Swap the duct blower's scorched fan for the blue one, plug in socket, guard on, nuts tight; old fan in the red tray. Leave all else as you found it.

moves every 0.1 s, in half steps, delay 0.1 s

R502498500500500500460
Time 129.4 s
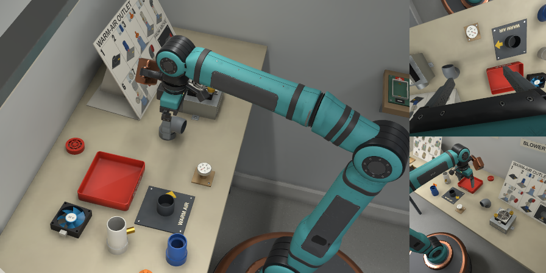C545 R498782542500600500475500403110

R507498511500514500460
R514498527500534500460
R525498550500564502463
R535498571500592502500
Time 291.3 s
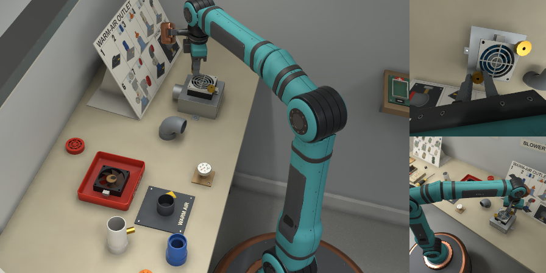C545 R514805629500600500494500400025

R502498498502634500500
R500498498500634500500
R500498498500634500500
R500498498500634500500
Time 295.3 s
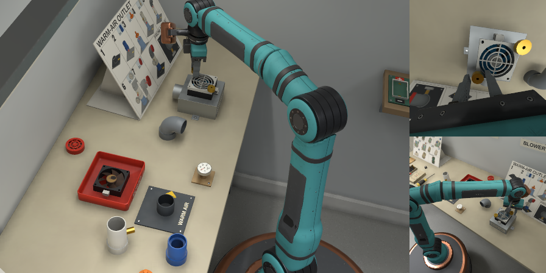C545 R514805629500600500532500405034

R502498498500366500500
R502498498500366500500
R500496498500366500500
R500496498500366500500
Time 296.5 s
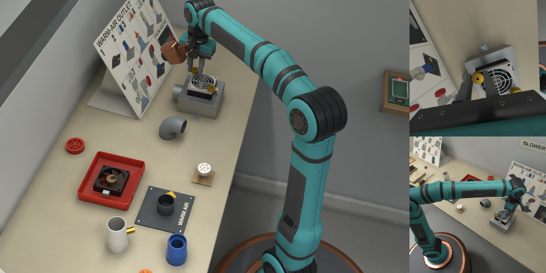C545 R514805629500600500585500447025

R500498498500636500500
R500498498500636500500
R500498498500634500500
R500498498500634500500
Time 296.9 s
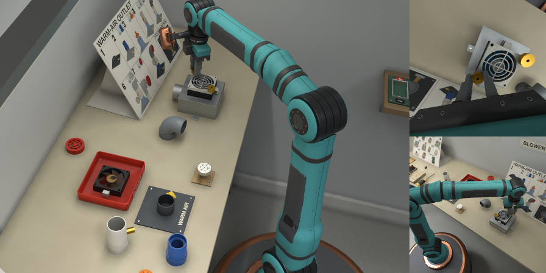C545 R514805629500600500519500402025

R500498498500634500500
R500498498500636500500
R500498498500636500500
R500498498500634500500
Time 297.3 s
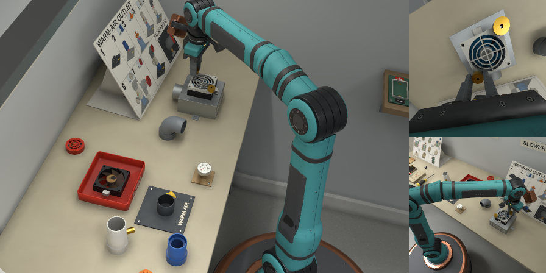C545 R514805629500600500434500425025

R500498498500634500500
R500498498500634500500
R500498498500634500500
R500498498500634500500
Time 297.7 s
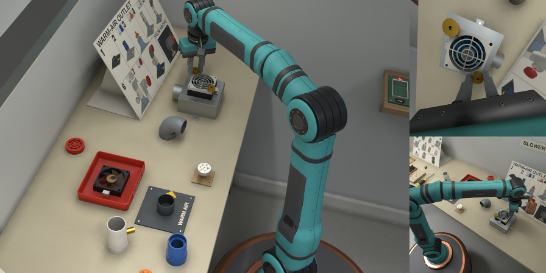C545 R514805629500600500401500486025

R502498498500634500500
R502498498500636500500
R502498498500636500500
R502498498500634500500
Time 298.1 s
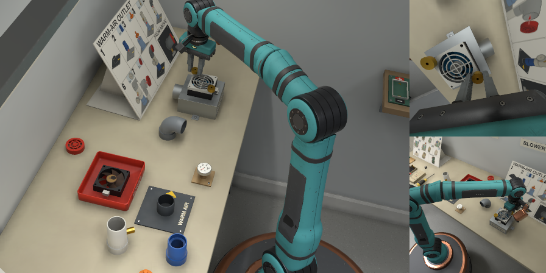C545 R514805629500600500421500562025

R502498498500634500500
R502498498500634500500
R502498498500634500500
R502498498500634500500
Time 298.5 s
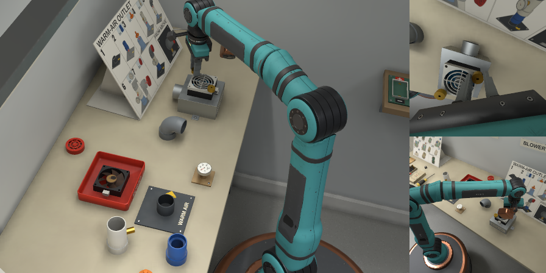C545 R514806629500600500491500600025

R502498498500634500500
R502498498500620500500
R502498498500580500500
R502498496500538500500
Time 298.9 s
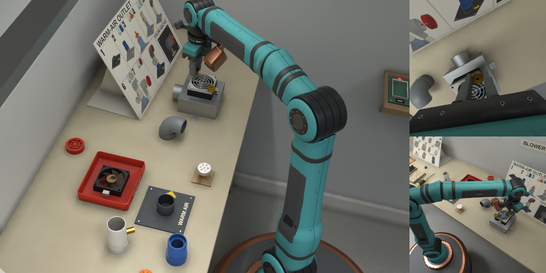C545 R514806629500600500562500578025

hold
hold
hold
R502498498500454500510
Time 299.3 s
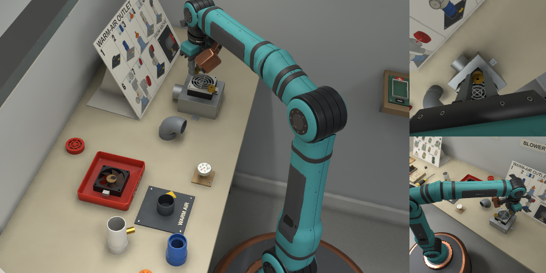C545 R514806629500600500569500572025

R502498498500410500509
R502498498500372500500
R500496496500366500500
R500496496502364500500
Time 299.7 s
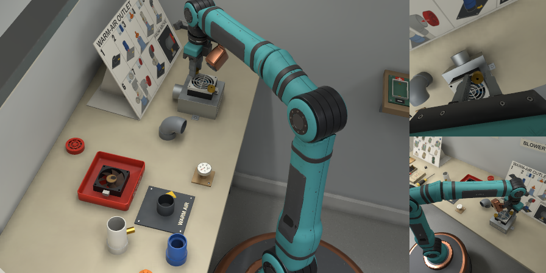C545 R514806629500600500525500597034

R500496496502366500500
R502498498502366500500
R502498498500366500500
R502498498500366500500
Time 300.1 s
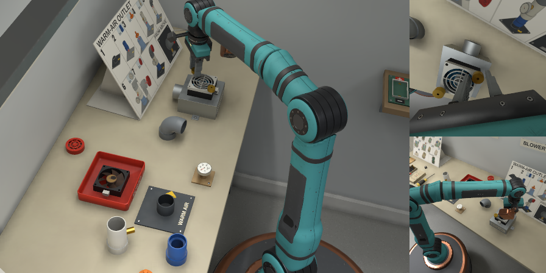C545 R514806629500600500439500579034

R500496498500366500500
R500496498502366500500
R500496498502366500500
R502498498502364500500
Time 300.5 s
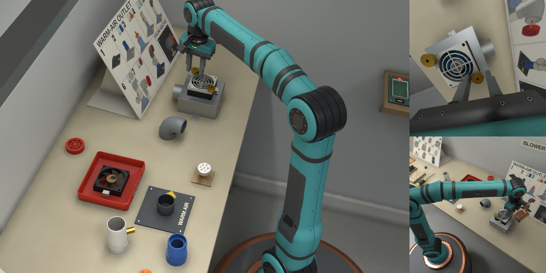C545 R514806629500600500402500520034

R502498496500364500500
R502498496500366500500
R502496498500366502500
R502496498500366502500
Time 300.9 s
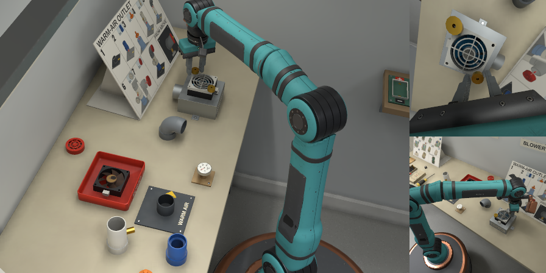C545 R514806629501600500418500442034

R502496498500366502500
R500498498500366500500
R500498498500366500500
R500498498500380500466
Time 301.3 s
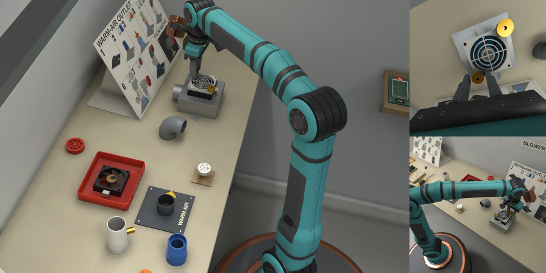C545 R514806629500600500485500401034

R502496498500454502500
R502496496500542502500
R502496498500608500500
R502496498500630500500
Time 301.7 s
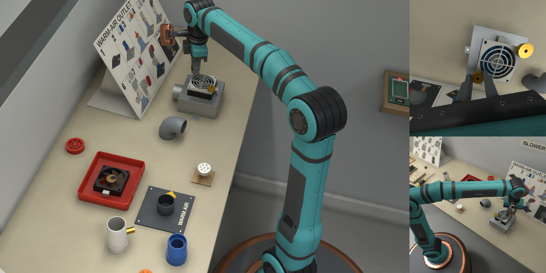C545 R514806629500600500505500400024

R502496498500634500500
R502496496500634500500
R502496496500634500500
R502496496500634500500
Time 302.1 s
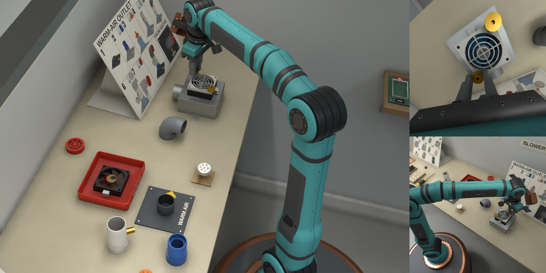C545 R514806629500600500431500427024

R502496496500634500500
R502496496500634500500
R502496496500632500500
R502496496500632500500
